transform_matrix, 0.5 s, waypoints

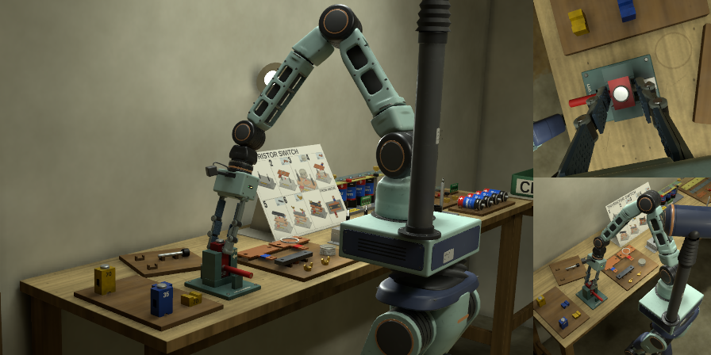R 420 201 113, 0 34 -94, 100 -2 0, 41. Base. Camera -727 1470 581, 61 -77 -17, -78 -63 3
matrix: 0.019 1.000 0.003 0.420 0.939 -0.019 0.343 0.201 0.343 -0.003 -0.939 0.113; gripper: 0.041
base: 0.000 0.000 0.000

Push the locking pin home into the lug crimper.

matrix: 0.087 0.995 0.043 0.465 0.935 -0.097 0.340 0.155 0.343 0.011 -0.939 0.162; gripper: 0.036
